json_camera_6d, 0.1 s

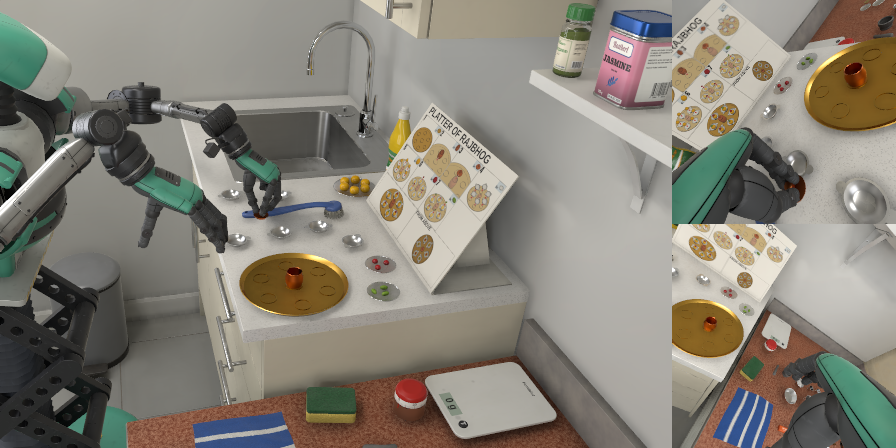R -244 25 1064, -6 87 49, 99 -3 17, 96, tips 15 -12 123, 21 106 124, 4 106 125, -13 107 122, -28 104 102. L -170 -36 1543, -7 86 50, -98 -15 13, 3, tips 16 -34 125, 24 -51 126, 7 -53 126, -10 -42 59, -22 -41 54. Base. Camera 813, 6 -87 -50
{"right": {"position": [-0.244, 0.025, 1.064], "rotation": [-0.157, -0.498, 0.853, 0.986, -0.026, 0.167], "gripper": 0.096, "thumb": [0.015, -0.012, 0.123], "index": [0.021, 0.106, 0.124], "middle": [0.004, 0.106, 0.125], "ring": [-0.013, 0.107, 0.122], "little": [-0.028, 0.104, 0.102]}, "left": {"position": [-0.170, -0.036, 1.543], "rotation": [-0.188, 0.482, -0.856, -0.980, -0.151, 0.131], "gripper": 0.003, "thumb": [0.016, -0.034, 0.125], "index": [0.024, -0.051, 0.126], "middle": [0.007, -0.053, 0.126], "ring": [-0.010, -0.042, 0.059], "little": [-0.022, -0.041, 0.054]}, "base": [0.000, 0.000, 0.000]}

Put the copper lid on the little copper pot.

{"right": {"position": [-0.244, 0.025, 1.064], "rotation": [-0.157, -0.499, 0.852, 0.986, -0.026, 0.167], "gripper": 0.096, "thumb": [0.015, -0.012, 0.123], "index": [0.021, 0.106, 0.124], "middle": [0.004, 0.106, 0.125], "ring": [-0.013, 0.107, 0.122], "little": [-0.028, 0.104, 0.102]}, "left": {"position": [-0.147, -0.011, 1.496], "rotation": [-0.189, 0.488, -0.852, -0.981, -0.142, 0.136], "gripper": 0.000, "thumb": [0.017, -0.043, 0.123], "index": [0.023, -0.047, 0.125], "middle": [0.006, -0.050, 0.124], "ring": [-0.010, -0.041, 0.059], "little": [-0.021, -0.041, 0.054]}, "base": [0.000, 0.000, 0.000]}
